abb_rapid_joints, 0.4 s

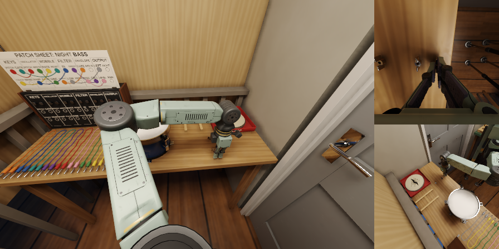R joints -20 107 89 116 75 83 5, 566 -273 36, 0 0 -100, -99 17 0, 3. Torso joints 612. Head -16 39. Camera 239 -24 533, 75 -21 -63, -28 -96 0
MoveAbsJ [-20.4,106.7,89.4,115.9,74.7,83.3,5.0], vmax, fine, tool0;
g_MoveTo 3.3;
Set_torso [611.9];
Set_head [-16.0,39.0];

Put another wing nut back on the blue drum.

MoveAbsJ [-28.1,108.6,79.8,115.9,69.0,90.6,-0.1], vmax, fine, tool0;
g_MoveTo 0.0;
